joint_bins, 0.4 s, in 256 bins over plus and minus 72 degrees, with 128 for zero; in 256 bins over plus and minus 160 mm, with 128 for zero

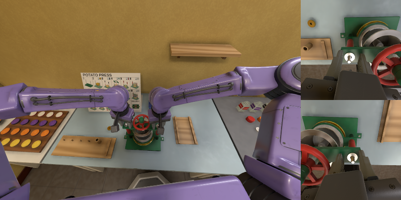R joints 127 32 62 125 -44 -81 100, 366 -72 192, 0 0 -100, 6 -100 0, 36. L joints 122 36 64 122 -46 -87 82, 391 90 192, 0 0 -100, -35 -94 -1, 36. Torso joints 755. Base. Head -6 49. Camera 128 -8 669, 66 -7 -75, -11 -99 0

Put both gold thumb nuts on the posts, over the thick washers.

132 131 129 127 135 123 126 98 131 131 130 127 134 123 127 98 128 128 128 128 128 128
